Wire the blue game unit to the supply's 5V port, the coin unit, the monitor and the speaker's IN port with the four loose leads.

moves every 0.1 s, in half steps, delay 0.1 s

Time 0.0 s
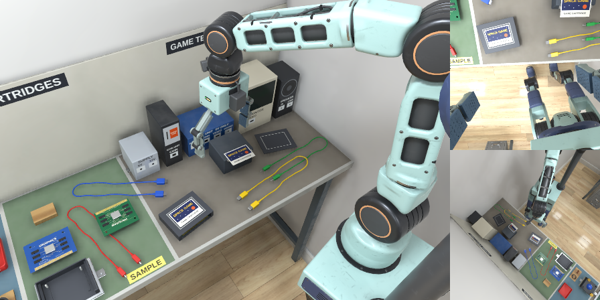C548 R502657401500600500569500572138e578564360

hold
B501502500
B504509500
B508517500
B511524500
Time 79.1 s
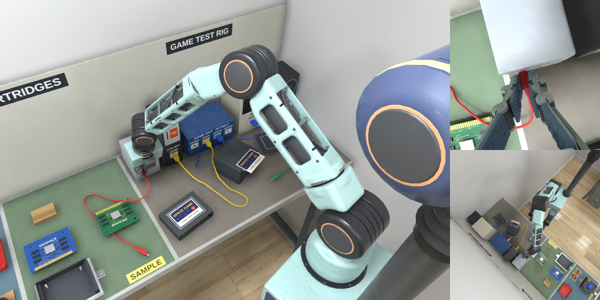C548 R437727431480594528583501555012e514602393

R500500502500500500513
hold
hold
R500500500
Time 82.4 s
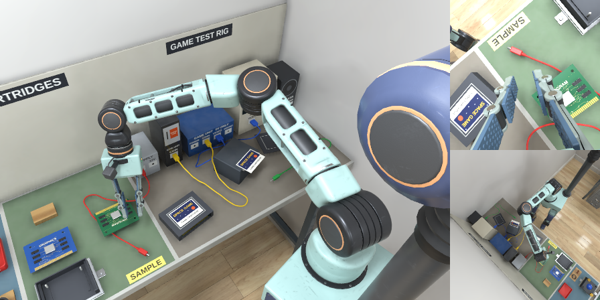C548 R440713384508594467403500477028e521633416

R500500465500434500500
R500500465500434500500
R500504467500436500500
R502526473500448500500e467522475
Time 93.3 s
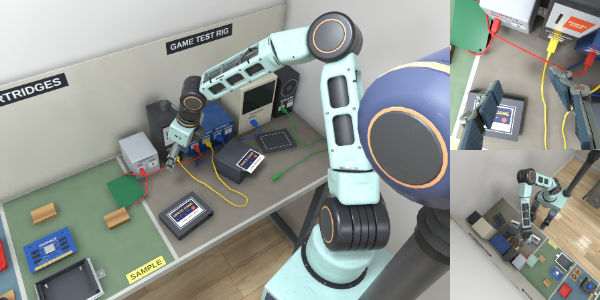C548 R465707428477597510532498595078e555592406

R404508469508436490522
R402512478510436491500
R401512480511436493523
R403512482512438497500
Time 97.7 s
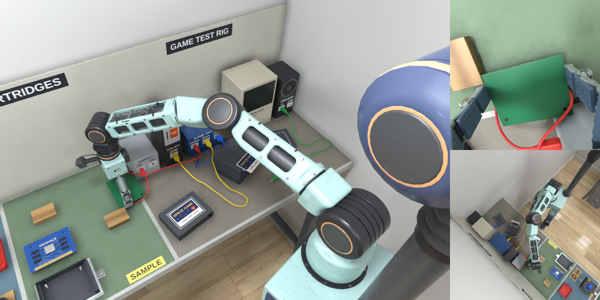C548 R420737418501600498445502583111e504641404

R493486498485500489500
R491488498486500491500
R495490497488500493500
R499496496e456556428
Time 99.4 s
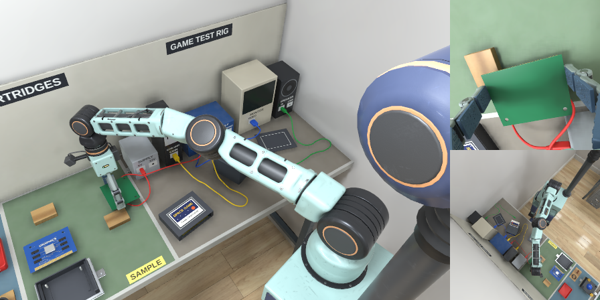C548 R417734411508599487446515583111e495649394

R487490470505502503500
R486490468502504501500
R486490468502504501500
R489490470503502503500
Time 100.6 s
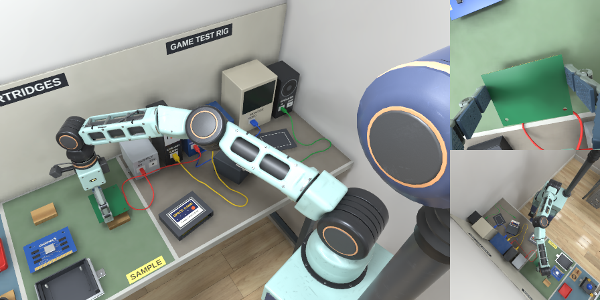C548 R412730399504600492450509586111e495641393

R501498498500540500500
R503500495500552500500
R503500495500558500500
R503500495500562500500
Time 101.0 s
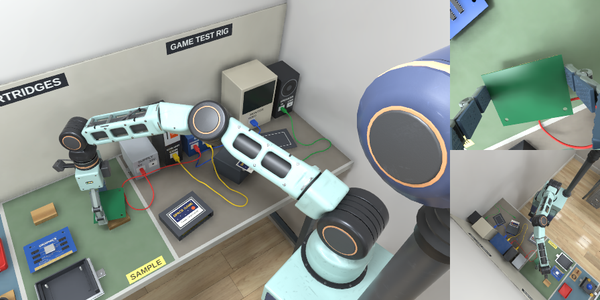C548 R413730398502600492481508598111e496639394

R506500499500564500500e516482515
R508502498500562500500
R510502500498560500500
R513504501500562500500
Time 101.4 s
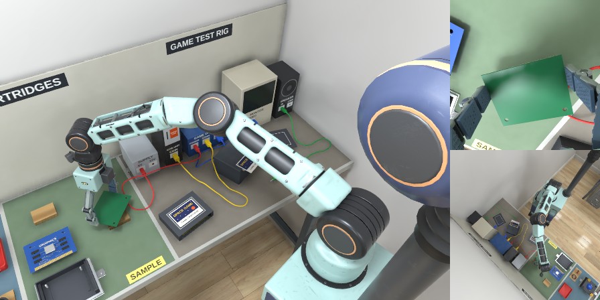C548 R414730397498600492528509596111e499634397

R515504503500562500500
R515506503500562500500
R515506503500558500500e511478504
R513506503500550500500e509484504
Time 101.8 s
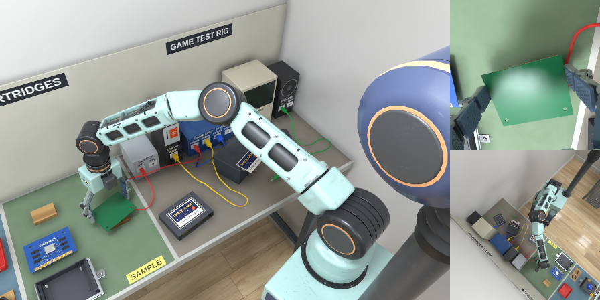C548 R417731398494600494569509572111e502628398

R509512502500536500500
R504514501500518500500
R501518498500506498500
R500518498
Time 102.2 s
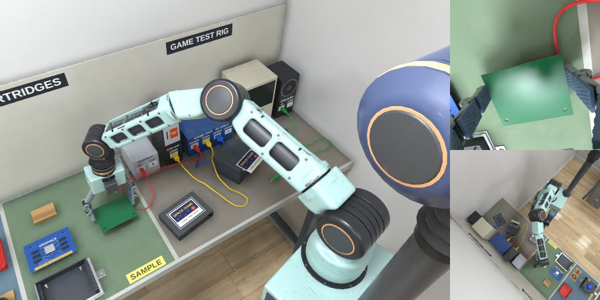C548 R419734398493600495583509554111e504625398

R498514500
R500510502
hold
hold
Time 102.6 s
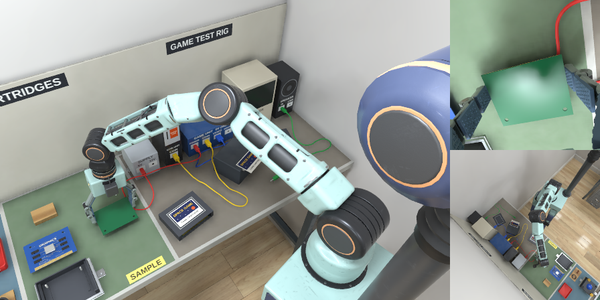C548 R419737398493600495583509554111e502627398

R500498500500502500500
hold
R500500500
hold
R500502500
hold
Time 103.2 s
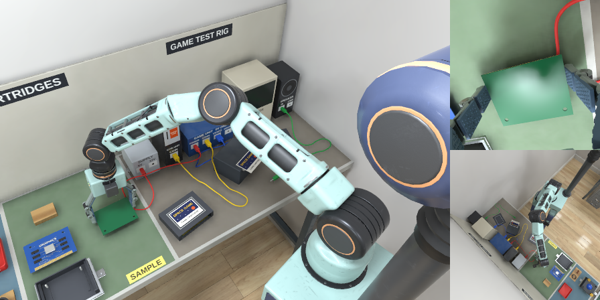C548 R419737398493600495584509554111e502627398

R500502500
R500502500500500500510
R500504500500500500506
R500504500500500500518
R500502500
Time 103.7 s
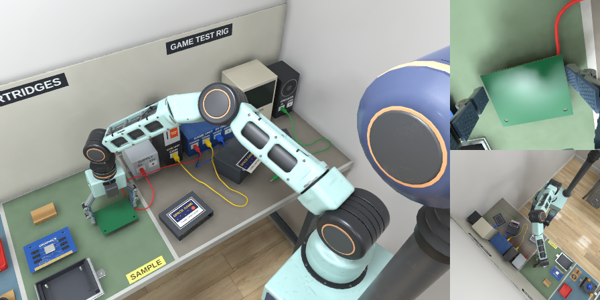C548 R419738398493600495584509554117e502628398

R500502500
hold
hold
hold
R501500498507500502500
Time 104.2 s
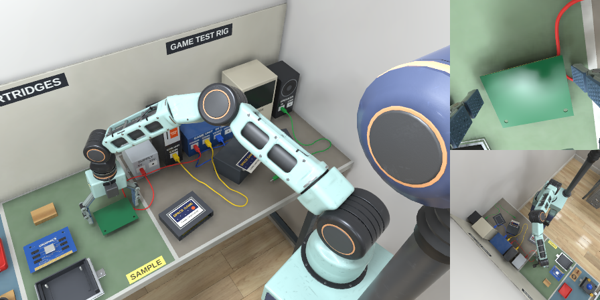C548 R419738398493600495584509554130e502628398

R504498493514500505500
R509498486522500507500
R513498485529500510500
R514496482532500513500
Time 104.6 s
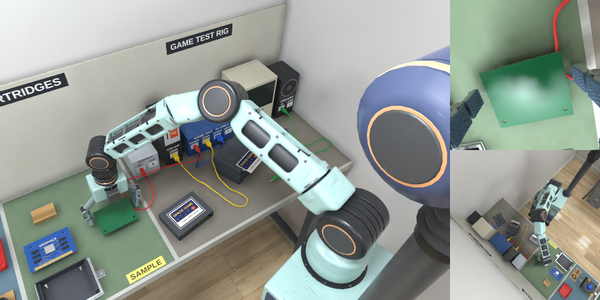C548 R420738397490599504584506554130e502622395

R512494483534500512500
R512496483534500512500e477452413
R510498483532500515500e478462409
R509498487531502517500
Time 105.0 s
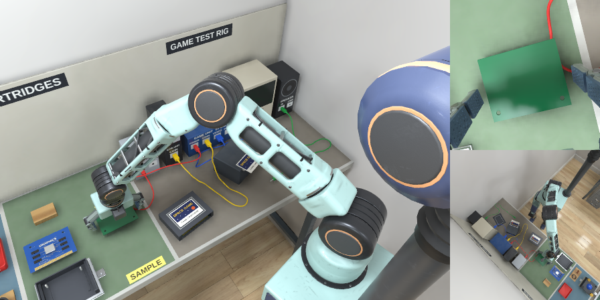C548 R423737392480594528583501556130e498609378

R506498490529502520500
R506500490531500519500
R505498488531500519500
R505498488530502522500
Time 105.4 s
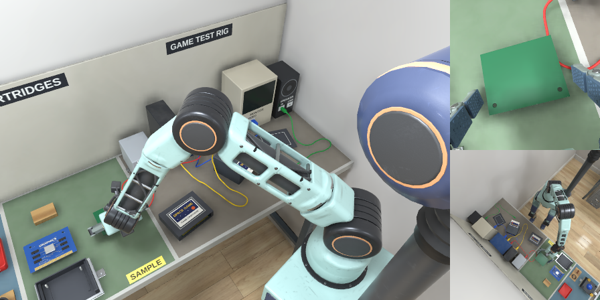C548 R425737390468581548583499556130e493605357

R505500488530502522500
R505502488529500520500
R505500488527500518500
R506498492522500513500
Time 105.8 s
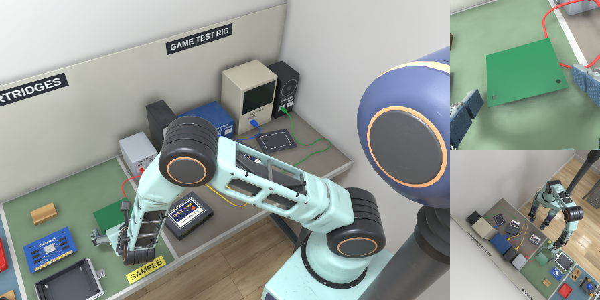C548 R426737387457563565583500556130e488611345

R503500495514500509500
R501500498508500506500
hold
hold
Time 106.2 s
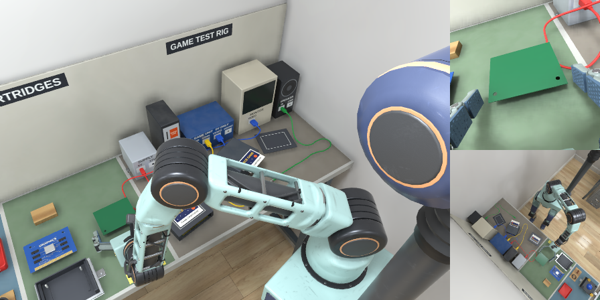C548 R427737386452551571583500556130e485617340

hold
R498502500500500498491
R498504500500500498483
hold
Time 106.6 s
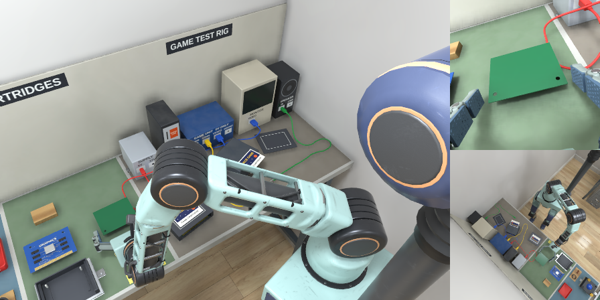C548 R427737386452551571583500556124e485617340

R500502502
R499502502500500500494
hold
R500500500
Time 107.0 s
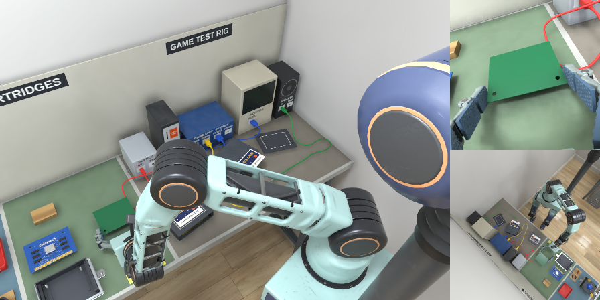C548 R427738386453551571583499556112e485617340

hold
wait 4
R500490500500500502500
R500480500
R500466500502500501500
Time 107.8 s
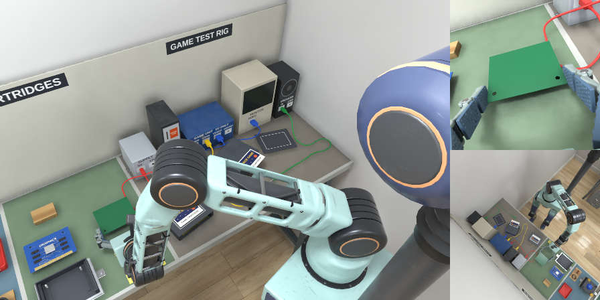C548 R427737386452551571583500556111e485617340

R500454500506500501500
R500448500513494493500
R500448500519488483500
R499450502528482471500
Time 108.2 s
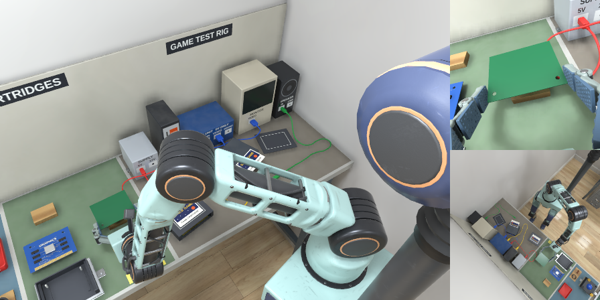C548 R427728386452549573582496557111e488610339

R499456504536476461500
R499464502537472456500
R500474502536472454500
R498482500536472452500e508492473
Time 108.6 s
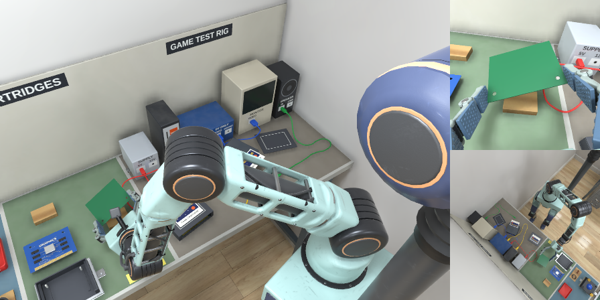C548 R427719387451544575565461565111e492605335

R499486502536474452500e506496474
R498488500535472450500e505496478
R500488500535472450500
R500488502535474450500
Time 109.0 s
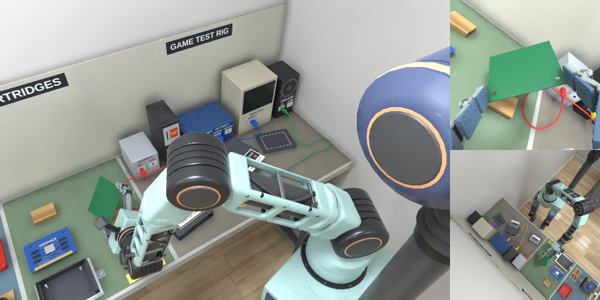C548 R426715387450542576528425560111e493603330

R499488502535474450500
R497492503536474452500
R497496505536474452500
R497498505536476452500
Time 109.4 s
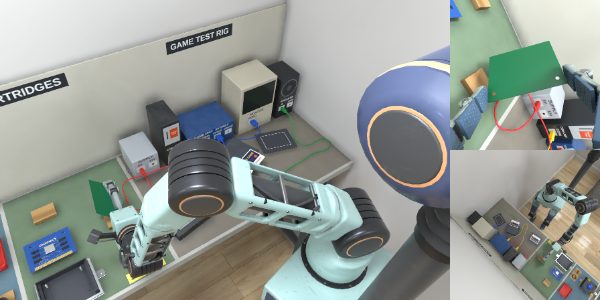C548 R426713387450540577485409538111e494603326

R497498505537476450500
R497500503537476450500
R497500505536476452500e498512476
R495504505536474452500
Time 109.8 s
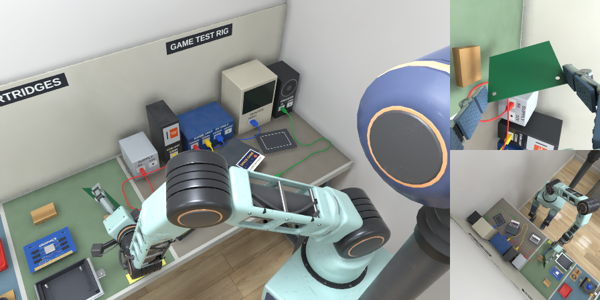C548 R425712389449537578447416506111e493605323

R497506505537476450500
R497514505537478450500
R495520505535478450500
R495524505537476448500
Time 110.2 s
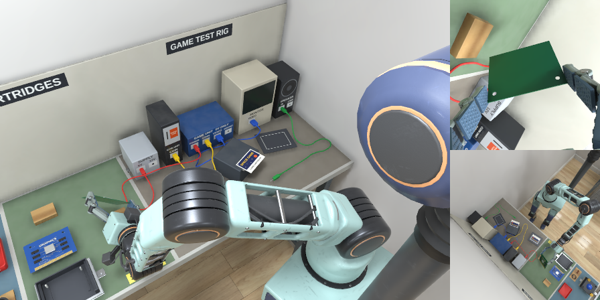C548 R424714390449535578422444474111e492609318

R497524505537478450500
R497522505533480457500
R497524505526484463500
R499524504517490477500
